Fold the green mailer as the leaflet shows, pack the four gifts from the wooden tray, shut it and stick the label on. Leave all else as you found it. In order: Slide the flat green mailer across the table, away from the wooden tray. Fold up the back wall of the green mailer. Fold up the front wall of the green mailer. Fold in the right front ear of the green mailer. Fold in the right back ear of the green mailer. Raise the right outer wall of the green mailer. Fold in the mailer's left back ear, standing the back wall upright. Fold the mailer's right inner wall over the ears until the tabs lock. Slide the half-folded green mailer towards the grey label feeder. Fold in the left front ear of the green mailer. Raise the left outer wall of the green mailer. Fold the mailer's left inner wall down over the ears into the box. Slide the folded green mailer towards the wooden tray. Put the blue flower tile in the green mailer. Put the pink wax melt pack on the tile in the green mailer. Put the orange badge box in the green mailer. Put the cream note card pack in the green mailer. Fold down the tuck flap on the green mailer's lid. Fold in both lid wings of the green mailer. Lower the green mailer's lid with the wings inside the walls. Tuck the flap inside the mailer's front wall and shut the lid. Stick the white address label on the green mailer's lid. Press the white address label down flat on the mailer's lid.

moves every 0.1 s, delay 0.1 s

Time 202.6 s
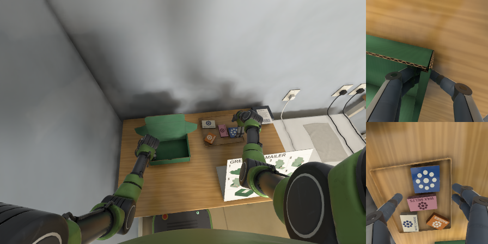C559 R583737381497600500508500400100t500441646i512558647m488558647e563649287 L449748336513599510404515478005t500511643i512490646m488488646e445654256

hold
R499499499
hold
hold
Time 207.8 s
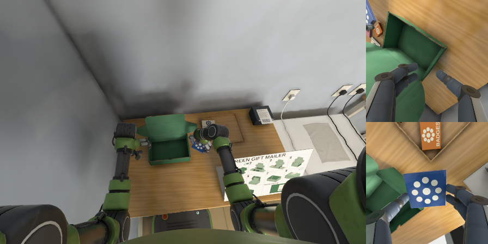C559 R520725345499600498588499452070t500456645i512543646m488543647e553656254 L446714336536591522423542452036t500527646i512474647m488475647e443656246

R449500495500477501500
R449500495500476501500
R449500495500476501500
R449500495500477501500
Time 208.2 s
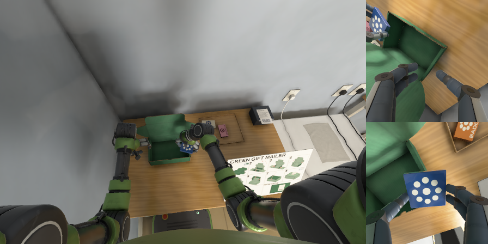C559 R503725343500600498597500478070t500456645i512543646m488543647e550655261 L446714336535591522423542452036t500527646i512474647m488475647e443656246

R450505495500477500500
R454512496500479500500
R466527498500485500500
R481540500500491501500
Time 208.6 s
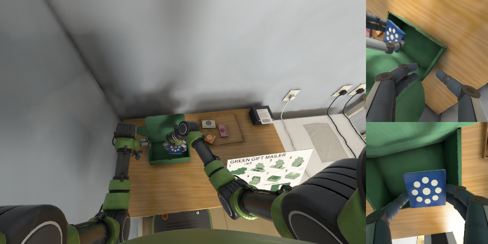C559 R486727342501600498600499505070t500456645i512543646m488543647e544654270 L446714336535591522423542452036t500527646i512474647m488475647e443656246

R493550500
R499550501
R501541500
R501529500
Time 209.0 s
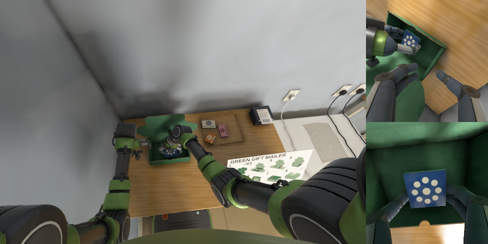C559 R481742342501600497599500513070t500456645i512543646m488543647e538651278 L446714336536591522423542452036t500527646i512474647m488475647e443656246

R501516499
hold
hold
hold
